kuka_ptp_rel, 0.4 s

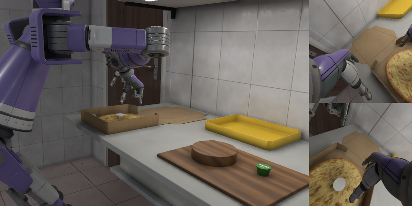R joints 117 34 -106 125 51 -76 93, 435 -40 105, -13 -1 -99, 99 11 -13, 71, tips 15 -12 123, 15 105 124, 6 43 74, -10 40 66. L joints 132 51 -115 117 68 -58 63, 496 153 149, -16 1 -99, -97 18 16, 72, tips 15 12 123, 15 -106 123, 6 -44 74, -10 -40 66. Torso joints 426. Base. Camera -271 -1152 381, 59 78 -21, 80 -60 3

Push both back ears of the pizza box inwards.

R: PTP_REL {A1 2.54, A2 2.76, A3 2.82, A4 -16.15, A5 18.61, A6 2.83, A7 -17.73}
L: PTP_REL {A1 -2.95, A2 -13.94, A3 0.95, A4 -10.10, A5 8.45, A6 -5.75, A7 8.70}
